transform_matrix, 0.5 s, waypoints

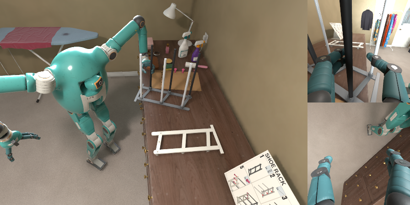R 236 -504 218, -10 16 -98, -12 98 17, 126, tips 0 -75 146, 12 74 147, -12 74 147. L 240 442 201, 80 -60 -6, -60 -80 -1, 38, tips 0 28 145, 12 -27 147, -12 -27 146. Base. Camera 1042 -455 1105, -44 54 -72, 75 66 4
right matrix: -0.988 -0.125 -0.096 0.236 -0.139 0.978 0.157 -0.504 0.074 0.168 -0.983 0.218; gripper: 0.126; thumb: 0.000 -0.075 0.146; index: 0.012 0.074 0.147; middle: -0.012 0.074 0.147
left matrix: 0.044 -0.598 0.800 0.240 -0.040 -0.802 -0.597 0.442 0.998 -0.006 -0.059 0.201; gripper: 0.038; thumb: 0.000 0.028 0.145; index: 0.012 -0.027 0.147; middle: -0.012 -0.027 0.146
base: 0.000 0.000 0.000

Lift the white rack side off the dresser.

right matrix: -0.988 -0.124 -0.095 0.236 -0.138 0.978 0.156 -0.503 0.073 0.168 -0.983 0.218
left matrix: 0.044 -0.597 0.801 0.240 -0.040 -0.802 -0.595 0.443 0.998 -0.006 -0.059 0.201; gripper: 0.037; index: 0.012 -0.026 0.146; middle: -0.012 -0.026 0.147
base: 0.026 -0.048 0.279
